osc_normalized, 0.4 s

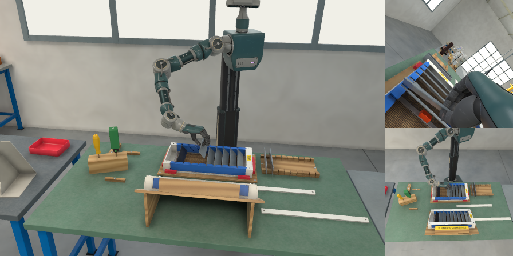R 447 -343 115, 29 36 -89, 23 87 43, 0, tips 15 33 124, 19 45 118, 5 45 117, -13 68 122, -28 70 109. Base. Camera 1876 -787 926, -87 23 -43, 26 97 0

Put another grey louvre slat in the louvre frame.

[-0.074, -0.258, -0.029, 0.124, -0.069, 0.023, 0.99, 0.000, 0.000, 0.000, 0.000, 0.000, 0.000, 0.000, 0.000, 0.000, 0.000, 0.000, 0.000, 0.000, 0.000, 0.000, 0.000, 0.000, 0.000]
